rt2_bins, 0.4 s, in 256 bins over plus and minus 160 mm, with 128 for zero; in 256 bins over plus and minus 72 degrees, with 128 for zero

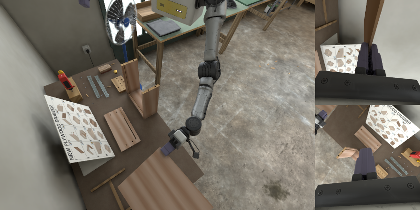R 621 -57 1458, 56 31 -77, 49 -87 0, 0. L 782 410 1054, 94 -29 -18, 17 -5 98, 4. Base. Camera 956 446 1700, -47 -26 -85, -55 83 5

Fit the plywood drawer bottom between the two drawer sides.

0 128 128 128 128 128 128 254 128 128 128 128 128 128 255 93 142 142
